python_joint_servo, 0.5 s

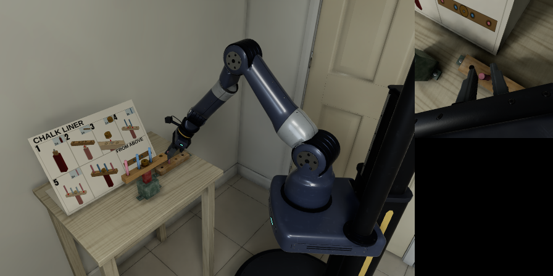R joints 36 55 85 63 27 82, 574 -263 65, 58 8 -81, 13 -99 -1, 24. Torso joints 513. Base. Camera 333 759 813, 6 -84 -54, -100 -7 0
arm.servo_j([0.633, 0.960, 1.475, 1.099, 0.477, 1.434])
arm.gripper.move(0.024)
torso.move(0.513)
base.move(0.000, 0.000, 0.000)

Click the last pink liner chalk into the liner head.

arm.servo_j([0.633, 0.957, 1.475, 1.091, 0.479, 1.443])
arm.gripper.move(0.000)
